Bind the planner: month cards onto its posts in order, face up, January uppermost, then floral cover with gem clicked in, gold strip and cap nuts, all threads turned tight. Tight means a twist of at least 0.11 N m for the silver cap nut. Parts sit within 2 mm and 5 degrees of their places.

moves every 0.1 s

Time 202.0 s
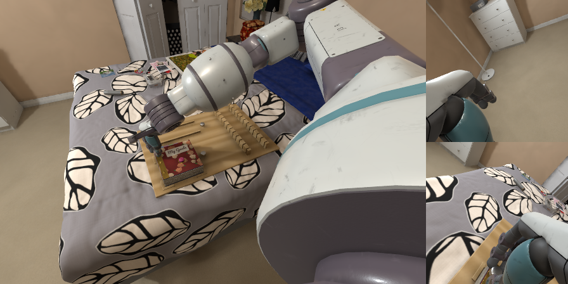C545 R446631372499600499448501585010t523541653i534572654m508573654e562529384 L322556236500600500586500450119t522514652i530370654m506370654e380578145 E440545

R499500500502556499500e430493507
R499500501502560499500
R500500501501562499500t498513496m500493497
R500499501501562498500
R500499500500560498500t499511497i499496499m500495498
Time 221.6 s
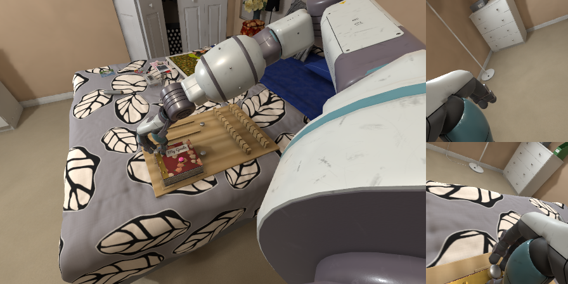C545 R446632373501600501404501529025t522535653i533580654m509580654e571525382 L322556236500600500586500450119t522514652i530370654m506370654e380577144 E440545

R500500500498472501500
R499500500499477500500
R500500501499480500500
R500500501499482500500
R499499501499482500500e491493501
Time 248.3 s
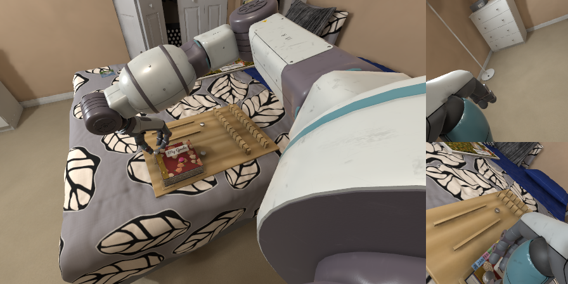C545 R446627372500600500570500572025t521535653i534580654m509581654e526536385 L322556236500600500586500450119t522514652i530370654m506370654e380577144 E440545

Re508522501
Re506521500
Re507521500
hold
Re503508500
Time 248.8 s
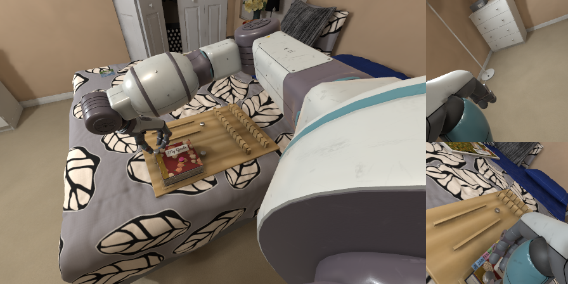C545 R446626372500600500570500572025t521535653i534580654m509581654e530545385 L322555236500600500586500450119t522514652i530370654m506370654e380577144 E440545

hold
hold
hold
R502497502500494500500t500498500i500502500m500502500e505491501
R505493506500485500500e514482502
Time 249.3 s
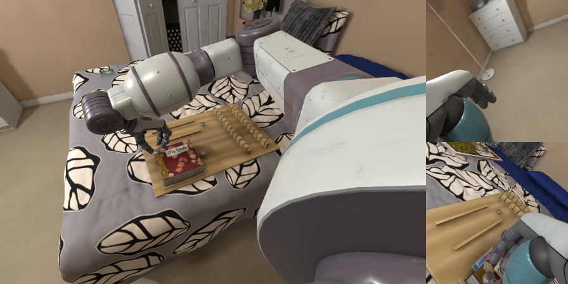C545 R446626372500600500566500576026t521534653i534581654m509582654e531545386 L322556236500600500586500450119t522514652i530370654m506370654e380577144 E440545

R511490514500474500500
R517490521500465500500
R524494530500457501500
R528498536500453501500e591496492
R530501538500451501500e599502484
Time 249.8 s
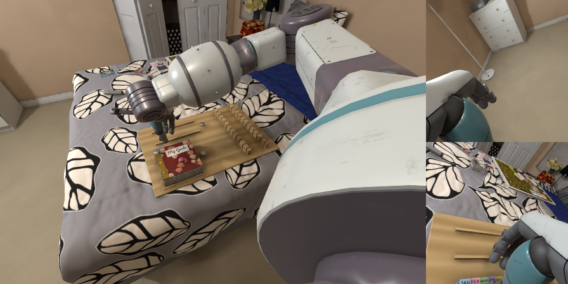C545 R456623386501600500502500600029t521533653i534582654m509583654e559538385 L322556236500600500586500450119t522514652i530370654m506370654e380577144 E440545

R530500538501452501500
R527499536501455502500
R525500532500459502500
R523501529499464501500
R520500526499468501500
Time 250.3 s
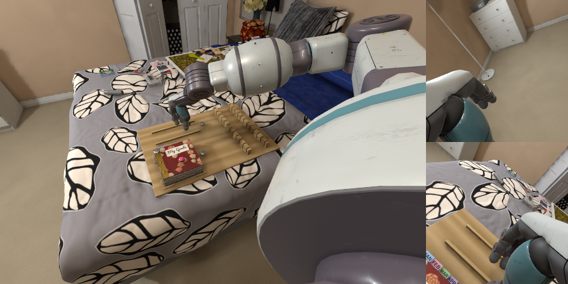C545 R469623402501600501435500576029t521533653i534582654m509583654e596540373 L322555236500600500586500450119t522514652i530370654m506370654e380577144 E440545

R517500525499471501500
R517500523500473501500
R516500523500474501500e514499492
R516500521499475501500
R515500521499476501500
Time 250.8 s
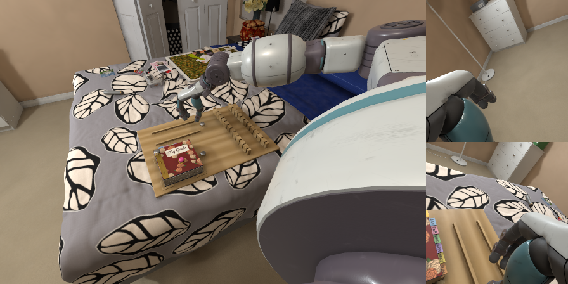C545 R476623412500600501409499542029t521533653i534582654m509583654e606542368 L322555236499600500586500450119t522514652i530370654m506370654e380577144 E440545

R515501521499476500500
R514502521500475500500
R515505521500474500500
R515508520500474500500
R512516517499476500500
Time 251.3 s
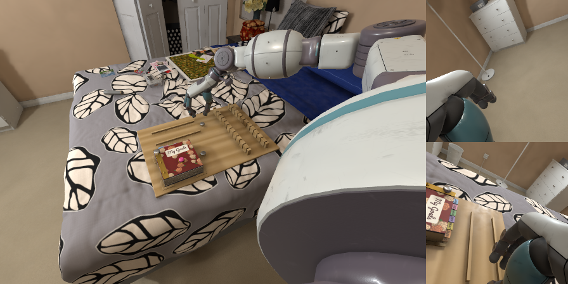C545 R484625423499600501400499499029t521533653i534582654m509583654e603542370 L322556236500600500586500450119t522514652i530370654m506370654e380577144 E440545

R509525513499480500500
R506527509500485500500
R504523506500489500500
R502513503
hold
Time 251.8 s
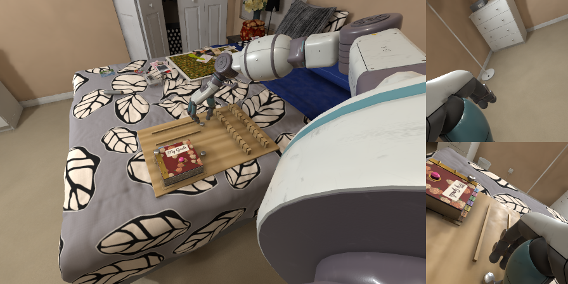C545 R487636427498600499403498475029t521533653i534582654m509583654e594541374 L322556236500600500586500450119t522514652i530370654m506370654e380577144 E440545

R501500500
hold
R500501500
R499506500501499500500
R498512500
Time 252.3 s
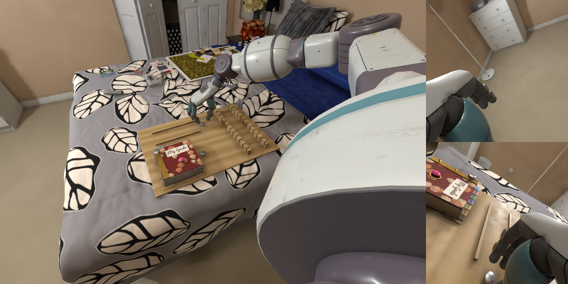C545 R487637427498600500403498474029t521533653i534582654m509583654e593541375 L322556236500600500586500450119t522514652i530370654m506370654e380577144 E440545

R499515500
R499514501
R499511500
R500509500t500503500i500499500m500498500
R501507500t500506500i500496500m500495500
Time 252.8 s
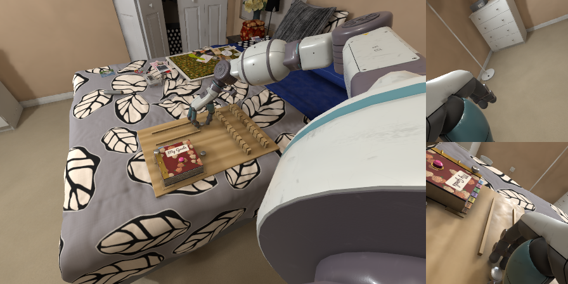C545 R486643428498600500403499474027t521534653i534582654m509582654e590541376 L322556236500600500586500450119t522514652i530370654m506370654e380577144 E440545

hold
R500503500t500506500i500496500m500495500
Rt500506499i500496500m500495500
Rt500507499i500496500m500495500
Rt500507499i500496500m500495500
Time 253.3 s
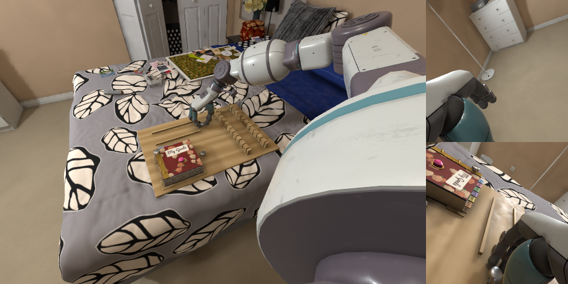C545 R486643428499600501403499474016t521538654i534575654m509574655e590541376 L322556236500600500586500450119t522514652i530370654m506370654e380577144 E440545

Ri500496500m500495500
Rt500501499i500496500m500500499
Rt500503499i499500500m500499499
Rt501510497i499498499m499496498
Rt502518495i499495498m499492497
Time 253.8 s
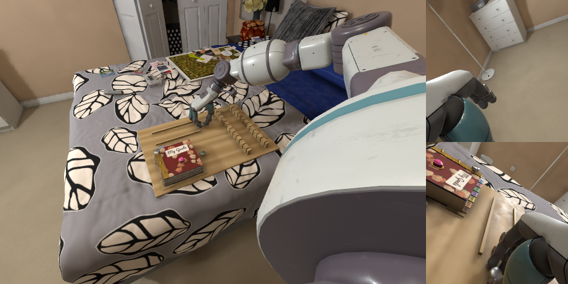C545 R486643428499600501403499474014t521539653i533573654m509572654e590541376 L322556236500600500586500450119t522514652i530370654m506370654e380577144 E440545

R500501500t502522493i499492497m499490496
R500495499t502520494
R499486499500498500500
R498476498500493500500t501518495
R497469495500487500500
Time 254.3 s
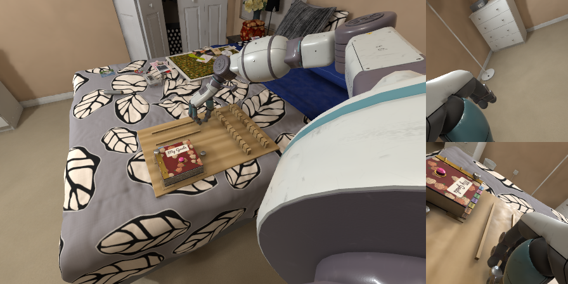C545 R486637427499600501405499468011t522541653i534573654m509573654e591541376 L322556236500600500586500450119t522514652i530370654m506370654e380577144 E440545

R493462488499477500500
R488459481499467499500
R483471472499459499500
R480488466499455499500
R479498462498454499500
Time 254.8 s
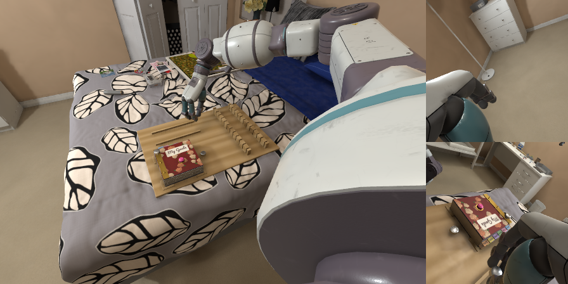C545 R479624414498600500443499418011t522541653i534573654m509573654e581537380 L322556236500600500586500450119t522514652i530370654m506370654e380577144 E440545

R478500460498453498500
R478500460499453498500e449493512
R477500459499453499500e449496510
R478501459499453499500
R477500459499453499500
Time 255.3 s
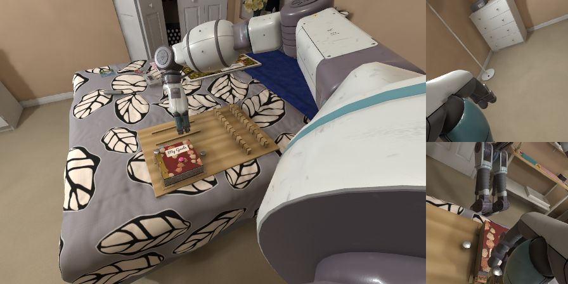C545 R469624396499600499514499401011t522541653i534573654m509573654e557533385 L322555236499600500586500450119t522514652i530370654m506370654e380577144 E440545

R478501459500453498500
R477500459500453499500
R477500458500453499500
R478500459499454499500t500518494i498492497e454494498 Le500500501
R479501461499456499500e456494496
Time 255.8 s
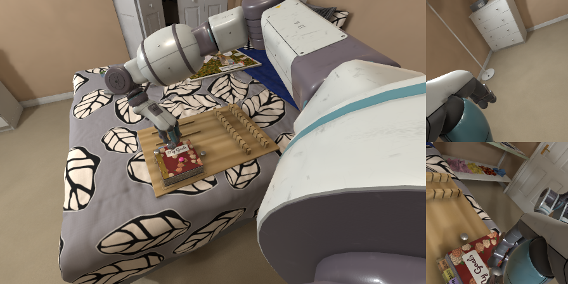C545 R457624373501600499586499450011t522541653i534573654m509573654e534528386 L322556236500600500586500450119t522514652i530370654m506370654e380577144 E440545

R481502463500459499500e460494495
R484505470500465500500e466497495
R489510478500472500500e476498496
R493512487499479500500e480494496
R495510492500485500500e482489496
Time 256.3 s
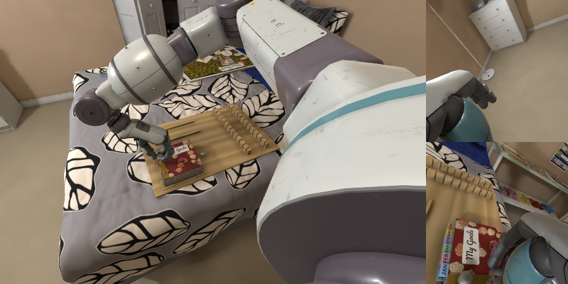C545 R451628361502600500600498500011t521541653i533572654m509573655e518526383 L322556236500600500586500450119t522514652i530370654m506370654e380577144 E440545

R498507495500492500500e489492496
Re495494498
hold
hold
R500500502
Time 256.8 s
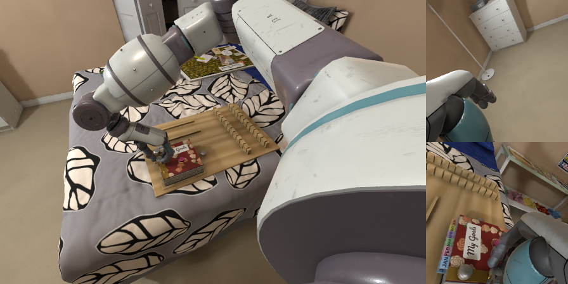C545 R451629360501600500600499505011t521541653i533572654m509573655e515523382 L322555236500600500586500450119t522514652i530370654m506370654e380577144 E440545

R500500502
hold
hold
R500501500
R500502500
R500503500
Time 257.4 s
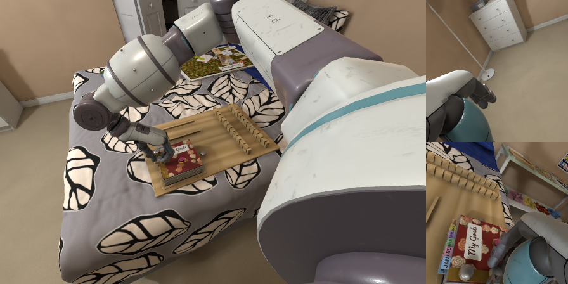C545 R450629361501600500600499505011t521541653i533572654m509573655e515523382 L322555236500600500586500450119t522514652i530370654m506370654e380577144 E440545

R499504500t499518495
R499504500
R500504500
hold
hold
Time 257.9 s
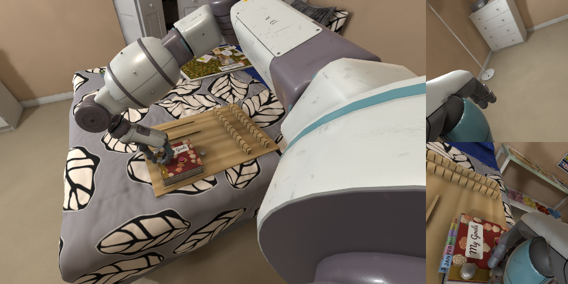C545 R450631361502600500600498505011t520541653i533572654m509573655e514524382 L322555236500600500586500450119t522514652i530370654m506370654e380577144 E440545

hold
hold
R500500501500525501500t501516494i499494498m500491496
R500500501500549501500t501515495
R500500502500562500500t502514496i499495499m499491497e529514507
R500500502500563500500m499491497
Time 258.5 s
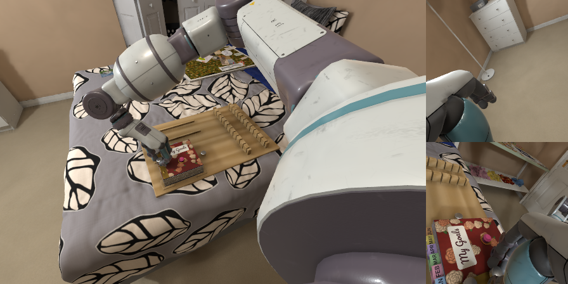C545 R450631361501600500588499453011t520541653i534572654m509574655e520527384 L322555236500600500586500450119t522514652i530370654m506370654e380577144 E440545

R501500502500563500500t502513496
R501500501501563501500i499495498
R501500501501564501500t501512497m500491496
R502500502500563501500
R502500502500561501500
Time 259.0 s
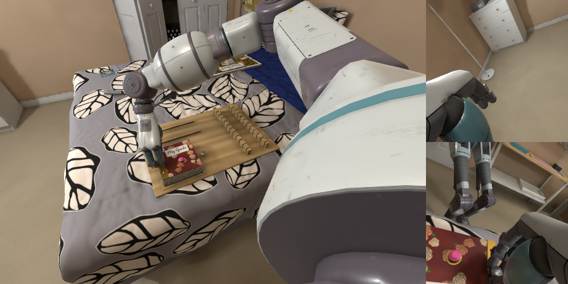C545 R450631361502600501497501400011t520541653i534573654m509574655e546530386 L322556236500600500586500450119t522514652i530370654m506370654e380577144 E440545

R502501502500559501500m499492496
R501500501500552502500
R501500501501543502500t501511497
R501500501501537501500m500490496e539507491
R501500501501535501500
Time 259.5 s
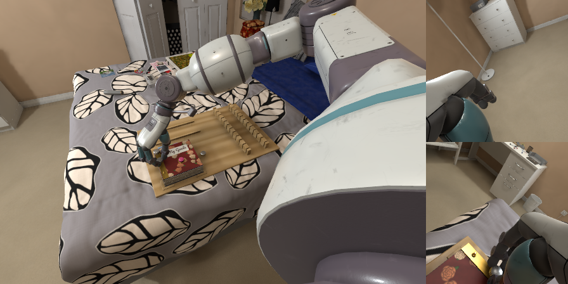C545 R451631361502600500423502437011t521542653i534573654m509574655e570532383 L322555236500600500586500450119t522514652i530370654m506370654e380577144 E440545

R501500501501532501500
R501500501501529501500
R501500501501528501500
R500500500501527501500
R500500500501527501500
